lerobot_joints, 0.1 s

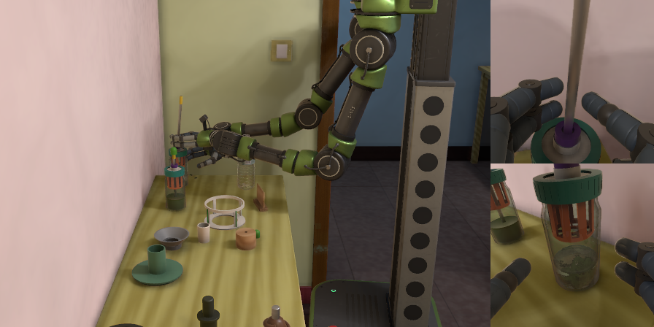R joints 3 25 55 80 -93 -3, 685 -29 76, 60 77 -21, 79 -62 0, 75, tips 0 -46 145, 12 45 147, -12 46 146. L joints -13 10 89 70 -37 25, 729 17 178, 99 -14 -9, -14 -99 0, 16, tips 0 17 145, 12 -16 147, -12 -16 147. Torso joints 537. Camera 205 2053 823, 13 -93 -33, -99 -14 0
{"right_j1.pos": 2.6, "right_j2.pos": 25.0, "right_j3.pos": 55.3, "right_j4.pos": 80.1, "right_j5.pos": -93.3, "right_j6.pos": -2.9, "right_grip.pos": 59, "right_thumb_x.pos": 0.0, "right_thumb_y.pos": -46.1, "right_thumb_z.pos": 145.4, "right_index_x.pos": 11.5, "right_index_y.pos": 45.4, "right_index_z.pos": 146.5, "right_middle_x.pos": -11.5, "right_middle_y.pos": 45.6, "right_middle_z.pos": 146.3, "left_j1.pos": -13.3, "left_j2.pos": 10.3, "left_j3.pos": 89.3, "left_j4.pos": 70.4, "left_j5.pos": -37.3, "left_j6.pos": 24.8, "left_grip.pos": 13, "left_thumb_x.pos": 0.0, "left_thumb_y.pos": 17.1, "left_thumb_z.pos": 145.3, "left_index_x.pos": 11.5, "left_index_y.pos": -16.2, "left_index_z.pos": 146.6, "left_middle_x.pos": -11.5, "left_middle_y.pos": -15.7, "left_middle_z.pos": 146.8, "t1.pos": 536.9}

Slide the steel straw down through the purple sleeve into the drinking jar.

{"right_j1.pos": 2.6, "right_j2.pos": 25.0, "right_j3.pos": 55.4, "right_j4.pos": 80.1, "right_j5.pos": -93.3, "right_j6.pos": -2.9, "right_grip.pos": 60, "right_thumb_x.pos": 0.0, "right_thumb_y.pos": -46.1, "right_thumb_z.pos": 145.4, "right_index_x.pos": 11.5, "right_index_y.pos": 46.2, "right_index_z.pos": 145.8, "right_middle_x.pos": -11.5, "right_middle_y.pos": 45.9, "right_middle_z.pos": 145.7, "left_j1.pos": -13.3, "left_j2.pos": 10.0, "left_j3.pos": 91.1, "left_j4.pos": 69.1, "left_j5.pos": -37.5, "left_j6.pos": 25.9, "left_grip.pos": 19, "left_thumb_x.pos": 0.0, "left_thumb_y.pos": 21.1, "left_thumb_z.pos": 145.3, "left_index_x.pos": 11.5, "left_index_y.pos": -20.2, "left_index_z.pos": 146.6, "left_middle_x.pos": -11.5, "left_middle_y.pos": -20.7, "left_middle_z.pos": 146.8, "t1.pos": 536.9}
